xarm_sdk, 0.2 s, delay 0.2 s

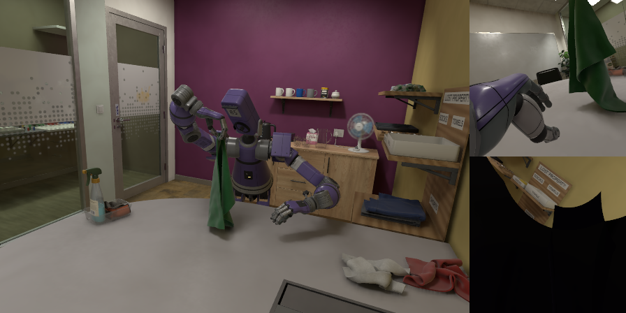R 559 -60 427, -4 25 -97, -17 95 25, 0, tips 18 46 122, 20 57 126, 3 52 124, -12 50 121. L 560 205 92, 15 -65 -75, -66 50 -56, 39, tips 15 -20 125, 21 -74 126, 4 -74 125, -12 -74 122. Base. Camera 1693 223 617, -96 -18 -22, -19 98 4
right.set_servo_cartesian([558.6, -60.2, 427.5, 165.2, 0.0, -170.0])
right.set_gripper_position(0)
right.move_thumb(17.9, 45.9, 121.9)
right.move_index(19.9, 57.4, 125.8)
right.move_middle(3.0, 51.8, 123.9)
right.move_ring(-12.2, 49.6, 121.5)
left.set_servo_cartesian([560.2, 204.6, 91.9, -143.0, -20.5, -142.2])
left.set_gripper_position(346)
left.move_thumb(15.0, -19.7, 124.6)
left.move_index(21.2, -73.6, 125.5)
left.move_middle(3.8, -74.0, 125.3)
left.move_ring(-12.3, -74.5, 121.7)
base.move(0.0, 0.0, 0.0)

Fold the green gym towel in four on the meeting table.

right.set_servo_cartesian([558.4, -60.2, 427.6, 165.2, 0.0, -169.9])
right.move_thumb(20.9, 76.6, 103.0)
right.move_index(19.7, 33.1, 114.4)
right.move_middle(4.7, 44.4, 119.4)
right.move_ring(-12.2, 49.5, 121.5)
left.set_servo_cartesian([595.3, 162.7, 109.3, -147.2, -33.8, -138.6])
left.set_gripper_position(328)
left.move_thumb(15.0, -20.6, 124.6)
left.move_index(21.2, -73.3, 125.6)
left.move_middle(3.8, -72.9, 125.3)
left.move_ring(-12.3, -73.5, 121.7)
